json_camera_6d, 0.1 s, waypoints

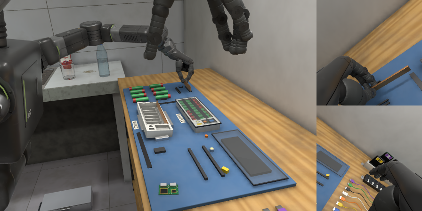R 47 -81 340, 5 91 41, 98 -13 17, 96, tips 15 -12 123, 21 106 124, 4 106 125, -13 107 122, -28 104 102. L 114 -111 1056, 5 91 41, -98 13 -17, 0, tips 15 -41 124, 24 -54 126, 6 -54 125, -10 -41 58, -22 -41 53. Base. Camera 407, -5 -91 -41
{"right": {"position": [0.047, -0.081, 0.340], "rotation": [-0.211, -0.393, 0.895, 0.976, -0.132, 0.172], "gripper": 0.096, "thumb": [0.015, -0.012, 0.123], "index": [0.021, 0.106, 0.124], "middle": [0.004, 0.106, 0.125], "ring": [-0.013, 0.107, 0.122], "little": [-0.028, 0.104, 0.102]}, "left": {"position": [0.114, -0.111, 1.056], "rotation": [0.209, 0.388, -0.898, -0.977, 0.131, -0.170], "gripper": 0.000, "thumb": [0.015, -0.041, 0.124], "index": [0.024, -0.054, 0.126], "middle": [0.006, -0.054, 0.125], "ring": [-0.010, -0.041, 0.058], "little": [-0.022, -0.041, 0.053]}, "base": [0.000, 0.000, 0.000]}

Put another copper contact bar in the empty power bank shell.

{"right": {"position": [0.047, -0.081, 0.340], "rotation": [-0.211, -0.393, 0.895, 0.976, -0.133, 0.172], "gripper": 0.096, "thumb": [0.015, -0.012, 0.123], "index": [0.021, 0.106, 0.124], "middle": [0.004, 0.106, 0.125], "ring": [-0.013, 0.107, 0.122], "little": [-0.028, 0.104, 0.102]}, "left": {"position": [0.074, -0.087, 0.996], "rotation": [0.208, 0.392, -0.896, -0.976, 0.135, -0.168], "gripper": 0.000, "thumb": [0.017, -0.058, 0.118], "index": [0.022, -0.044, 0.122], "middle": [0.005, -0.047, 0.121], "ring": [-0.011, -0.042, 0.056], "little": [-0.022, -0.042, 0.051]}, "base": [0.000, 0.000, 0.000]}
